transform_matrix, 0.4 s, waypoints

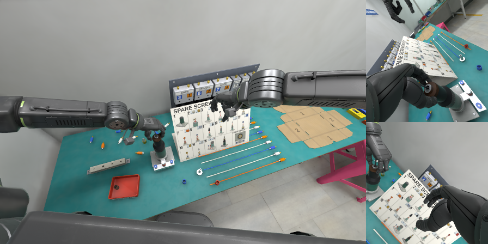R 462 -100 332, 0 0 -100, 86 50 0, 40, tips 12 13 105, 20 66 105, 5 65 105, -8 34 56, -18 33 50. L 425 142 207, 0 0 -100, -51 86 0, 31, tips 12 -16 105, 20 -60 106, 5 -59 105, -8 -34 55, -18 -33 50. Base. Head 4 52. Camera 129 6 702, 61 5 -79, 8 -100 0
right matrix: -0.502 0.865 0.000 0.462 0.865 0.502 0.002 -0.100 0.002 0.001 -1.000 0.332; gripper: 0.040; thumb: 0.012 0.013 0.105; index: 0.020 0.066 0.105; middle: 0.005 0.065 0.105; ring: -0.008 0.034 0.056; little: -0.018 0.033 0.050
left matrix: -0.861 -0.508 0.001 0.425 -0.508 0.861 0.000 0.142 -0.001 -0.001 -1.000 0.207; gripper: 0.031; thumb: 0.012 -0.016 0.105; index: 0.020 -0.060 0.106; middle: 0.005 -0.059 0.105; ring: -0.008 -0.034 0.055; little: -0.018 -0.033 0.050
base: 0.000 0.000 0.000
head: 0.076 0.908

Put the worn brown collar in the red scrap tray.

right matrix: -0.502 0.865 0.000 0.462 0.865 0.502 0.003 -0.100 0.003 0.001 -1.000 0.331; middle: 0.005 0.066 0.105; ring: -0.008 0.034 0.055
left matrix: -0.861 -0.508 0.001 0.425 -0.508 0.861 0.001 0.142 -0.002 0.000 -1.000 0.215; gripper: 0.014; thumb: 0.013 -0.031 0.101; index: 0.019 -0.051 0.103; middle: 0.005 -0.054 0.103; ring: -0.008 -0.034 0.053; little: -0.017 -0.033 0.048
head: 0.077 0.907
